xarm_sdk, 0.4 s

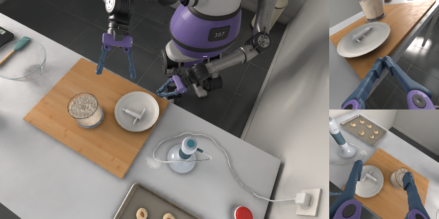R 442 -551 1144, 71 -28 -65, -37 -93 0, 100. L 402 -379 875, 5 -90 -44, -100 -6 0, 0. Camera 861 -524 1694, -41 16 -90, 26 96 5
right.set_servo_cartesian([441.8, -551.0, 1144.0, 179.6, -49.8, -21.3])
right.set_gripper_position(850)
left.set_servo_cartesian([402.1, -379.3, 875.0, 179.6, -63.8, -86.1])
left.set_gripper_position(0)

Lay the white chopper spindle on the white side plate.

right.set_servo_cartesian([442.2, -551.2, 1143.5, 179.6, -49.8, -21.3])
left.set_servo_cartesian([384.4, -354.0, 898.1, 180.6, -63.7, -86.5])
left.set_gripper_position(213)
